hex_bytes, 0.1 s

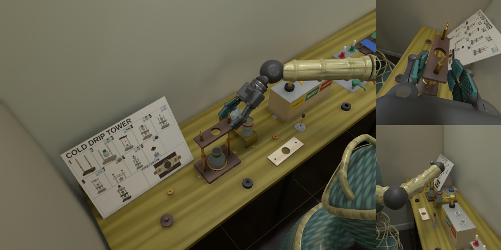R 69 868 724, -70 52 -48, -57 0 82, 55. Camera 1885, -8 77 63, 99 10 0

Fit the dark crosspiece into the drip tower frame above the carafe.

7647FE860800800800995
